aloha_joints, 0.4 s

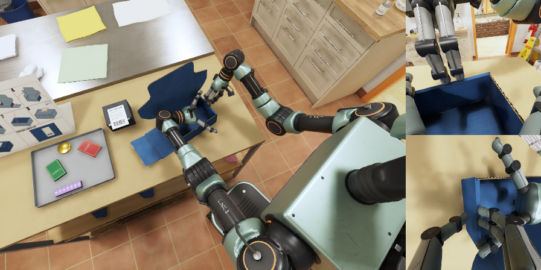R joints 33 0 85 28 -112 -71, 572 -134 972, 5 44 -90, 10 89 44, 16, tips 0 -17 145, 12 16 146, -12 16 147. L joints 48 -12 30 62 -94 -23, 545 -102 957, -31 -90 -32, -92 37 -15, 126, tips 0 104 125, 12 -102 129, -12 -103 128. Torso joints 760. Base. Camera 223 277 1780, 28 -30 -91, -69 -72 2
[0.838, -0.214, 0.520, 1.078, -1.641, -0.394, 1.00, 0.000, 0.104, 0.125, 0.012, -0.102, 0.129, -0.012, -0.103, 0.128, 0.579, -0.003, 1.486, 0.491, -1.960, -1.238, 0.13, 0.000, -0.017, 0.145, 0.012, 0.016, 0.146, -0.012, 0.016, 0.147, 0.760, 0.000, 0.000, 0.000]

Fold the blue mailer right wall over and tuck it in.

[0.939, -0.203, 0.274, 1.088, -1.607, -0.382, 1.00, 0.000, 0.103, 0.125, 0.012, -0.102, 0.129, -0.012, -0.098, 0.131, 0.583, -0.003, 1.460, 0.488, -1.944, -1.247, 0.14, 0.000, -0.017, 0.145, 0.012, 0.017, 0.146, -0.012, 0.016, 0.147, 0.759, 0.000, 0.000, 0.000]
